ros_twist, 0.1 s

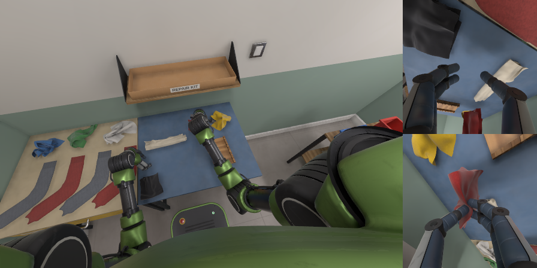R 611 -111 949, 37 3 -93, -87 37 -33, 0, tips 0 -9 145, 12 4 147, -12 3 147. L 462 218 893, 9 -24 -97, 94 34 0, 38, tips 0 28 146, 12 -27 147, -12 -27 147. Base. Camera 100 -16 1669, 51 -12 -85, -23 -97 0

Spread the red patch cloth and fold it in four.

right_twist: {linear: {x: 0.101, y: -0.019, z: -0.003}, angular: {x: -0.25, y: -0.14, z: 0.43}}
right_gripper: {position: 0.000}
right_thumb: {thumb_x: 0.000, thumb_y: 0.000, thumb_z: 0.000}
right_index: {index_x: 0.000, index_y: 0.000, index_z: 0.000}
right_middle: {middle_x: 0.000, middle_y: 0.000, middle_z: 0.000}
left_twist: {linear: {x: 0.000, y: 0.000, z: 0.000}, angular: {x: 0.00, y: 0.00, z: 0.00}}
left_gripper: {position: 0.038}
left_thumb: {thumb_x: 0.000, thumb_y: 0.000, thumb_z: 0.000}
left_index: {index_x: 0.000, index_y: 0.000, index_z: 0.000}
left_middle: {middle_x: 0.000, middle_y: 0.000, middle_z: 0.000}
cmd_vel: {linear: {x: 0.000, y: 0.000}, angular: {z: 0.00}}
